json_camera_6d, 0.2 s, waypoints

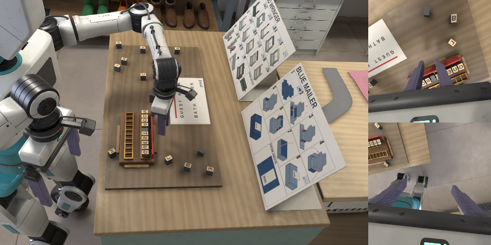R -280 119 800, -10 64 77, -25 73 -64, 128. L -69 15 1179, -7 64 77, -24 73 -63, 32. Base. Camera 1893, 10 -64 -76
{"right": {"position": [-0.280, 0.119, 0.800], "rotation": [0.963, 0.255, -0.091, -0.253, 0.728, -0.637], "gripper": 0.128}, "left": {"position": [-0.069, 0.015, 1.179], "rotation": [0.968, 0.229, -0.100, -0.240, 0.735, -0.635], "gripper": 0.032}, "base": [0.000, 0.000, 0.000]}

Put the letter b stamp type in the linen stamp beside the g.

{"right": {"position": [-0.280, 0.119, 0.800], "rotation": [0.963, 0.255, -0.090, -0.253, 0.729, -0.637], "gripper": 0.128}, "left": {"position": [-0.029, 0.064, 1.151], "rotation": [0.897, -0.293, 0.332, 0.436, 0.713, -0.549], "gripper": 0.032}, "base": [0.000, 0.000, 0.000]}
